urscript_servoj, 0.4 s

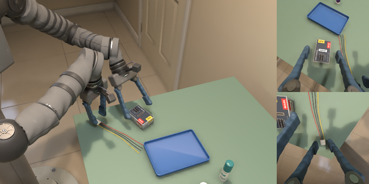R joints 71 -12 -90 82 107 -111 -41, 389 197 50, 2 0 -100, -18 -98 0, 33. L joints 3 45 -9 124 68 -87 -146, 511 291 56, 57 -23 -79, -38 -92 0, 94. Camera 793 -335 807, -30 66 -69, 91 42 1
servoj([1.2464, -0.2044, -1.5732, 1.4251, 1.8635, -1.9420, -0.7071]) # right
rq_move(187) # right
servoj([0.0547, 0.7806, -0.1576, 2.1708, 1.1903, -1.5193, -2.5468]) # left
rq_move(62) # left

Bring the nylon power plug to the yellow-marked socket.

servoj([1.1942, -0.2085, -1.5913, 1.3876, 1.7941, -1.9040, -0.7413]) # right
servoj([0.0572, 0.7238, -0.1852, 2.0989, 1.1267, -1.4686, -2.6155]) # left
rq_move(82) # left
